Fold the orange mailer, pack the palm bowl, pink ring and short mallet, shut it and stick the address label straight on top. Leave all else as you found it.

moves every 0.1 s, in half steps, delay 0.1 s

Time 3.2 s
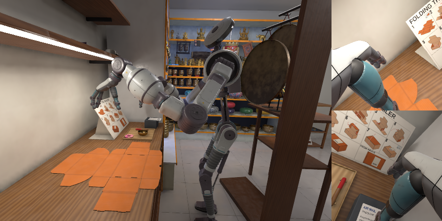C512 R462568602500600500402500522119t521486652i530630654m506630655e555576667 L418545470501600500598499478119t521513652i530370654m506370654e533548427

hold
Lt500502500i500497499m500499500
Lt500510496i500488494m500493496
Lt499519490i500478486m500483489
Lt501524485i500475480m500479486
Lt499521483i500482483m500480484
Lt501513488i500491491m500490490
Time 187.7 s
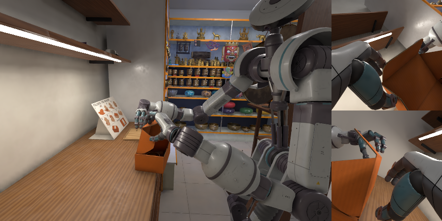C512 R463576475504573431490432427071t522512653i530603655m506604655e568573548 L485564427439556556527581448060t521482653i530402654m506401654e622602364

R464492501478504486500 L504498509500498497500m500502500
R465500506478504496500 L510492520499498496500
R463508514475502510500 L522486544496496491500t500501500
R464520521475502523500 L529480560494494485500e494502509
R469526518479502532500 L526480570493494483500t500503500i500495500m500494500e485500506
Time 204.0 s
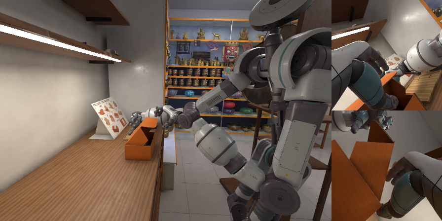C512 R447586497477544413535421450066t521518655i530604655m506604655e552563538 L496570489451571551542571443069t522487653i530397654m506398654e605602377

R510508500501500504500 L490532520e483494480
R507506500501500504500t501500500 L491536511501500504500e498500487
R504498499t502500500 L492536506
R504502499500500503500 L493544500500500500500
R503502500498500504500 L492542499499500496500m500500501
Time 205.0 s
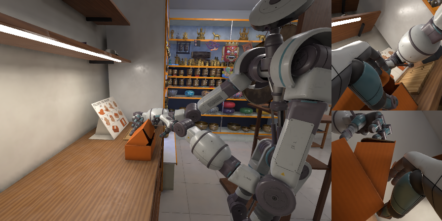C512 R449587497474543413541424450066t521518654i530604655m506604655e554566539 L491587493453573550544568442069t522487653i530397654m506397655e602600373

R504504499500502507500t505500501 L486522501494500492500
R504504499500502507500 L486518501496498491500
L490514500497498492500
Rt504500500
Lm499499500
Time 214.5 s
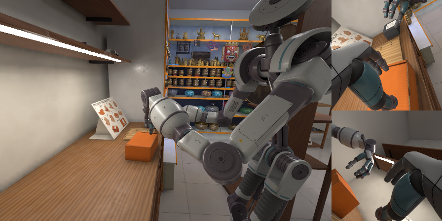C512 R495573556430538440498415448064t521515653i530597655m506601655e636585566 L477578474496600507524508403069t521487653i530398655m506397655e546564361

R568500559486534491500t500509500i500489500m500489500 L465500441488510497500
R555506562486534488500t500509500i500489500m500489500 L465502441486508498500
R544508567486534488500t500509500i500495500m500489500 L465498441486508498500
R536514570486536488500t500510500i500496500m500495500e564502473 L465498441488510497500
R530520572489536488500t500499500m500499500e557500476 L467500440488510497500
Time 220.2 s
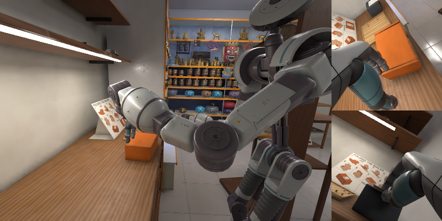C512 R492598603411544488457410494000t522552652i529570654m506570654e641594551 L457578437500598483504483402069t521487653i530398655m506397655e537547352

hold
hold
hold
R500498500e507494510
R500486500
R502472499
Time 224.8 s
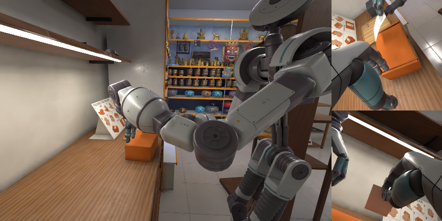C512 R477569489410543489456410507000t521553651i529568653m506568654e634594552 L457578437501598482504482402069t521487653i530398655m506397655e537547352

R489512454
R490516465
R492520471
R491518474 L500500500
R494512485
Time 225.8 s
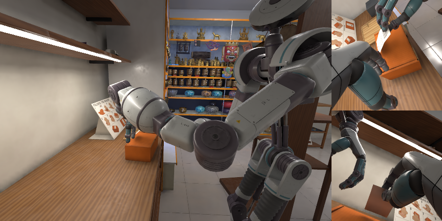C512 R474573478410543489456410507000t521552652i529568653m506567653e631598542 L457578438501598482504482402069t521487653i530398655m506397655e537547352

R499498498
hold
hold
hold
R500518503499500498500
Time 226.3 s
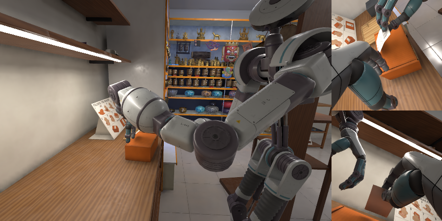C512 R474573478410543489456410507000t521552652i529568653m506567653e631597543 L457578437501598482504482402069t521487653i530398655m506397655e537547352

R501536504498500497500
R507544503499500491500e517504493
R516540498498500487500e513496511
R520534498496502481500e502486533
R522530499495502476500e492480543
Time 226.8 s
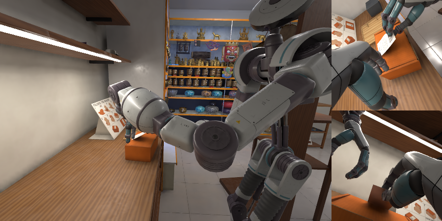C512 R477583478414550488448415509000t521552652i529568653m506567653e633597544 L457578437500598483504483402069t521487653i530398655m506397655e537547352

R514520499497500482500e491486531
Re496494515
hold
R499498498
R497498500501500502500
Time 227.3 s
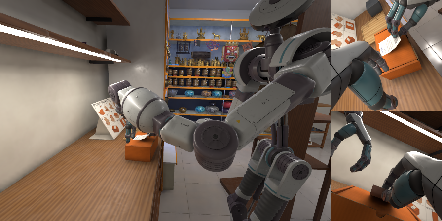C512 R479586478419557487442419510000t521552652i529568653m506567653e632595548 L457578437500598482504482402069t521487653i530398655m506397655e537547352

R490482503503500510500
R480466507504500522500
R481460514505500524500e509516461
R485466521503500518500e510512473
R496490522501500504500
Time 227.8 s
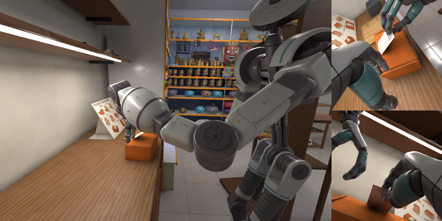C512 R475578481411545489454412508000t521552652i529568653m506567653e633598542 L457578437501598483504483402069t521487653i530398655m506397655e537547352

R509520519498500494500
R517534513498500487500
R520534503497500482500
R516524498497500482500
R510518497498500487500
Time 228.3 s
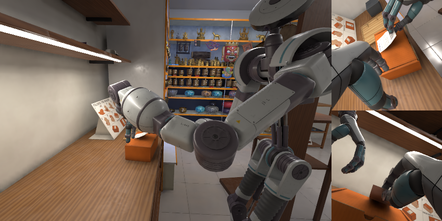C512 R478584483417554488445417510000t521552652i529568653m506567653e634594550 L457578438500598482504482402069t521487653i530398655m506397655e537547352

R506508498499500491500
hold
hold
hold
L503508545
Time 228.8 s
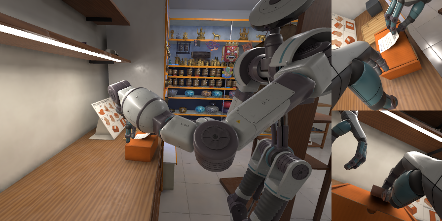C512 R479586483419557487442419510000t521552652i529568653m506567653e633593552 L457578437501598482504482402069t521487653i530398655m506397655e537547352

L507516589
L510522616
L509520615
R500500500 L512522608
L511524596
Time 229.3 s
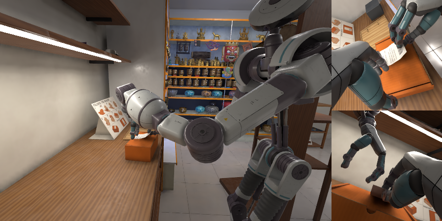C512 R479586483419557488442419510000t521552652i529568653m506567653e633593552 L459583463501598482504482402069t521487653i530398655m506397655e532549370

L509532570
L505536541
L502534516
R497502500 L500524503
L500520497
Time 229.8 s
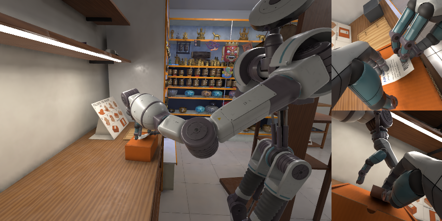C512 R479586483419557487442419510000t521552652i529568653m506567653e633593552 L460589474501598483504483402068t521487653i530399654m506398655e532551378

R497504500i500491496m500496498 L500524497i499498500
L500524497
L499522496
Li500495501
Lm501496501
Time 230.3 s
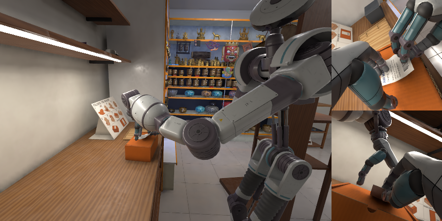C512 R479586483419557487442419510000t521552652i529568653m505567653e633593552 L461590474500599485504485401066t521487653i530401654m505399654e533552378

Li500494501
Li499493501
R496498501t500505498i500495498m500498499 Lm501495502
R496496501t501500500i500499500m500499500 Li499492501
R496494501t500499500i500501500m500501500
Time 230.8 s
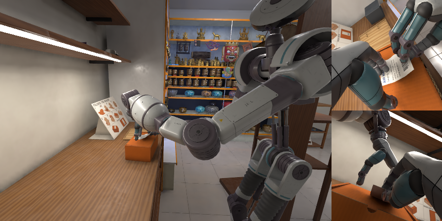C512 R479586483419557487442419510000t521551652i529568653m505567654e633593552 L461590474500599485504486401067t521487653i530400655m506398654e533553377

R496494501 Li500491500m500495501
R497494500t500499500i500501500m500502500
Ri500502500 Li499490500
R506496501t501495500i500505500m500505500
R520496498t501489500i500509501m500508500e523500498 Li499490500
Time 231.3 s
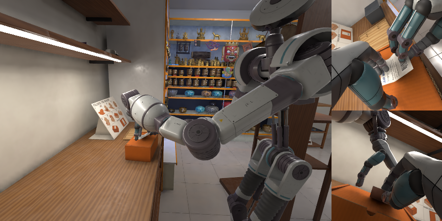C512 R479585483419557487442419510004t520547653i529571653m505570654e633593553 L461590474500599486504486401068t521487653i530399655m506398654e533553377

R534496495t502489500m501508501e535502497 Li499489500
R543494494t503492500 Lm500495502
R546494496t504495500
R547490500
R546490519t503499499 Li499497499m499497501
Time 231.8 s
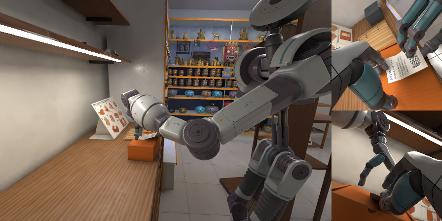C512 R488584483419557488442419510025t521533653i529578654m506578655e641593553 L461589474500599486503486401073t521487653i530391655m507395655e533553378

R541484547t503501499e548472542 Li499500500m498498501
R536478570t501502500 L496524495492498499500i499503500m498498501
R533476583t500503500 Li500504500
R532476585e552444568 Li500505500
R532476585t499502500e555444559 Li500506500
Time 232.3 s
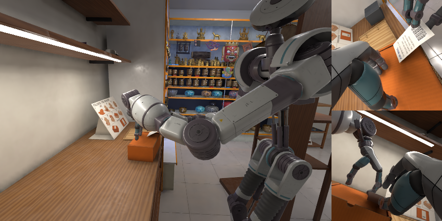C512 R499579500419557487442419510022t523536653i529578654m506578655e654581568 L461590475500599486503486401072t521487653i529392654m506397654e533553378

R536476583t499502501e560440555 Li500506500
R535478586e560438553 Li500507500
R525480566t499502501e547452535 Li500508501
R511492532
R497498507t499501500 Li501504501
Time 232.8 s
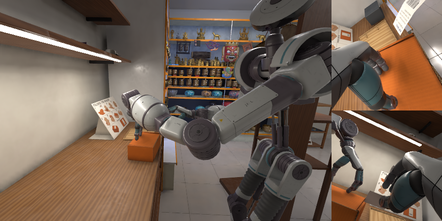C512 R507573517419557487442419510020t522538654i529578654m506578655e666568579 L461590475500599486504486401070t521487653i529397655m506397654e533552378

hold
hold
Rt500500499 Li500505500m499498502
Rt500499499
R494504502
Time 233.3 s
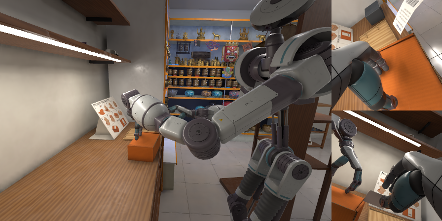C512 R507573517419557488442419510019t521538653i529578654m506578655e666569579 L461590475500599486504486401069t521487653i530398655m506397654e533552378

hold
Li500500499
Li500497500
Li500496500
hold
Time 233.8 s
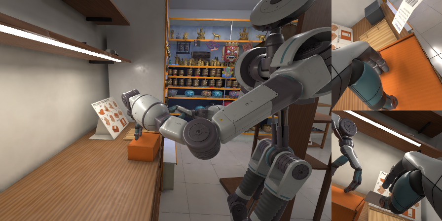C512 R507573517419557488442419510020t521538653i529578654m506578655e666569579 L461590475499599486504486401069t521487653i530399655m506397654e533552378

R494500502500490500500 L496506488
R494494505501474502500t500500501 L497480485i500498500
R493490507501464502500 L495464466i500499500
R493488507501460502500 L497460441m500502499
R495490506501460502500 L499470417
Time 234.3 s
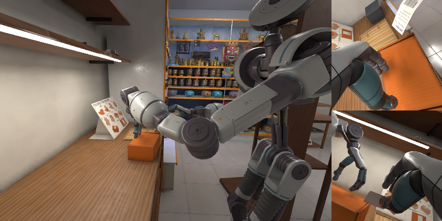C512 R505571518422556471443418496021t521537654i529578654m506578655e665562586 L460584468500599483504483402070t521487653i530397655m505395656e532550373

R495490506501460502500 L499478407499502498500m501502499
R493488507501462502500e481506501 L495478405m501501499
R491490509500462500500e470504507 L495480408
R490492507500460500500e460504509 L495488432
R490490507501460502500t500500499e450504509 L499496468
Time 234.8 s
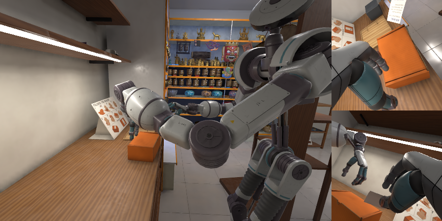C512 R504568518436555447449418476020t521537654i529578654m506578655e659563587 L459578445500599483503483402069t521487653i530397655m506397654e536548357

R492488506505468496500
R491488501509480489500
R489486495513490481500
R490486493518496477500
R491486491520498476500e436356586
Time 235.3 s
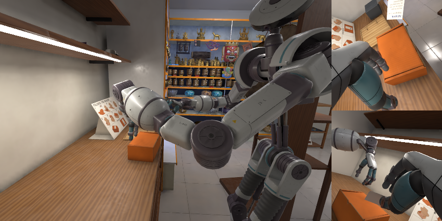C512 R503564518452566442445426460020t521537653i529578654m506578655e645544603 L459577445500598482503482402069t521487653i530397655m506397654e536548357

R491486491521500478500e430352571
R493488490518500480500e434366553
R494486495514500485500t500500501
R496494495511500487500 L500502500
R498494497510500490500
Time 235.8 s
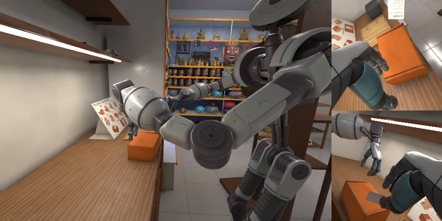C512 R501562516465581452435442451021t521537654i529578654m506578655e630512615 L459578445501598482503482402069t521487653i530397655m506397654e536548357

R496492498510500490500
R496492498511500487500
R495492496512500486500
R493490493512502486500
R490492490511508485500t500500499
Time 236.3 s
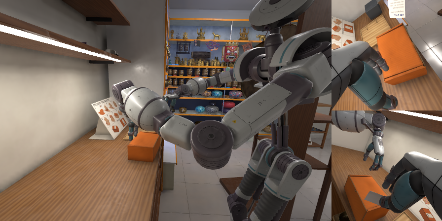C512 R500560515473588461429455446020t521537654i529578654m506578655e623505616 L459578445501598482503482402069t521487653i530397655m506397654e536548357

R487494485509516486500
R483498480506524491500
R479498478505530496500
R481498477502534499500
R481498477502534499500
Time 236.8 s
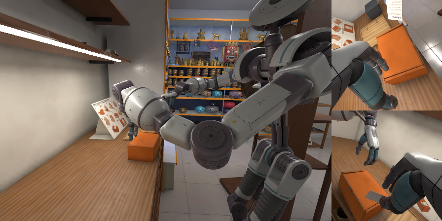C512 R496559510474592471416463461020t521537653i529578654m506578655e618516613 L459578445501598482503482402069t521487653i530397655m506397654e536548357

R481500477502534499500
R480502475502534499500
R478502476502534499500t500500501
R477502472503534500500
R477506468502532506500
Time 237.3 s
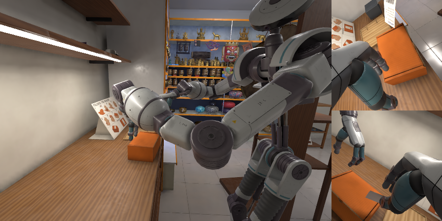C512 R490559505468592480407465488021t521537654i529578654m506578655e610539603 L459578445501598482503482402069t521487653i530397655m506397654e536548357

R473512460502528513500
R472520454504526522500
R470524448501524529500
R471528447501524532500
R472528448502522530500t501500499e504602400
